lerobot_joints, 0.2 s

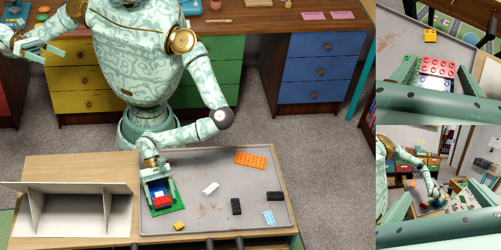R joints 57 42 -18 117 -78 80 -79, 416 -114 475, -7 99 -11, 91 11 39, 110. L joints 57 52 -85 108 44 -111 -29, 498 365 60, 52 57 -63, 73 -68 -1, 79. Torso joints 280. Base. Camera 1378 903 1490, -63 -31 -71, -47 88 2
{"right_j1.pos": 56.5, "right_j2.pos": 42.0, "right_j3.pos": -17.9, "right_j4.pos": 116.8, "right_j5.pos": -78.1, "right_j6.pos": 79.7, "right_j7.pos": -79.1, "right_grip.pos": 100, "left_j1.pos": 56.8, "left_j2.pos": 52.5, "left_j3.pos": -84.6, "left_j4.pos": 108.1, "left_j5.pos": 44.1, "left_j6.pos": -111.3, "left_j7.pos": -29.0, "left_grip.pos": 72, "t1.pos": 280.4, "forward.pos": 0.0, "left.pos": 0.0, "turn_left.pos": 0.0}

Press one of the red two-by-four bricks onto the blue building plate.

{"right_j1.pos": 56.5, "right_j2.pos": 42.0, "right_j3.pos": -17.9, "right_j4.pos": 116.8, "right_j5.pos": -78.1, "right_j6.pos": 79.7, "right_j7.pos": -79.1, "right_grip.pos": 100, "left_j1.pos": 56.8, "left_j2.pos": 52.5, "left_j3.pos": -84.6, "left_j4.pos": 108.1, "left_j5.pos": 44.2, "left_j6.pos": -111.2, "left_j7.pos": -29.1, "left_grip.pos": 75, "t1.pos": 280.4, "forward.pos": -0.1, "left.pos": 0.0, "turn_left.pos": 0.0}
